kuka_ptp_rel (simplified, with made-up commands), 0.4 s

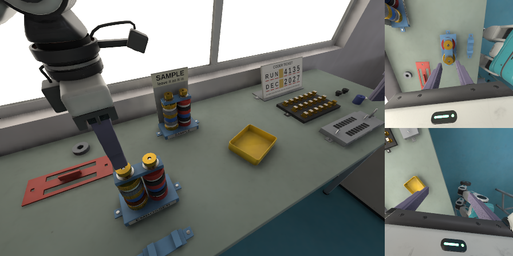R joints 158 68 -121 106 -57 115 -49, 328 -367 1172, 0 0 -100, -100 3 0, 128. L joints 111 36 -85 110 112 -101 -165, 381 128 1072, 0 0 -100, -88 -47 0, 44. Torso joints 351. Base. Head -4 41. Camera 154 -6 1328, 75 -6 -66, -8 -100 0

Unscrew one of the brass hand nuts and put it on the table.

L: PTP_REL {A1 -0.53, A2 -0.04, A3 -0.08, A4 0.30, A5 -0.51, A6 0.31, A7 -0.54}
